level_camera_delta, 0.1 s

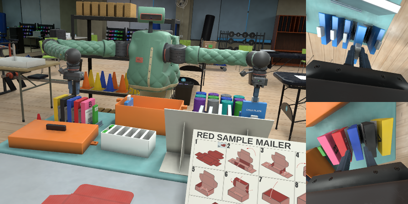R -442 393 1529, 0 100 0, -95 0 32, 36. L 561 349 1385, 0 100 -1, 22 1 98, 14. Camera 586, 1 27 96, 100 -5 0

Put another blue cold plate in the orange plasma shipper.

R500500500 L490449500500500500486
